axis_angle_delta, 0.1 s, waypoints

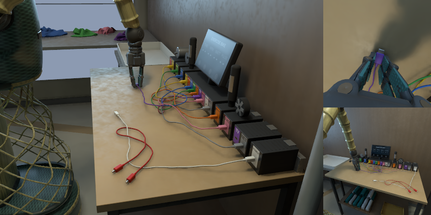R 634 -69 22, 1 -15 -99, 99 13 0, 19. Base. Camera 564 -1401 523, 13 89 -43, 99 -13 2

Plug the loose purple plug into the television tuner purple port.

position: -0.2 -1.6 3.3; rotation: 0.92 0.12 -0.37 4.8; gripper: 0.0
base: 0.0 0.0 0.0
